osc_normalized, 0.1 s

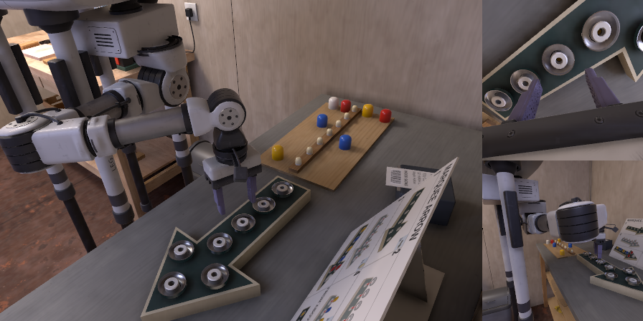R 526 -165 96, 1 -1 -100, -59 -81 0, 64. Base. Camera 831 -654 597, -42 72 -56, 89 46 -7

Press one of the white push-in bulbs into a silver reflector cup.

[0.024, 0.149, 0.002, -0.001, 0.005, 0.003, -0.16, 0.000, 0.000, 0.000]
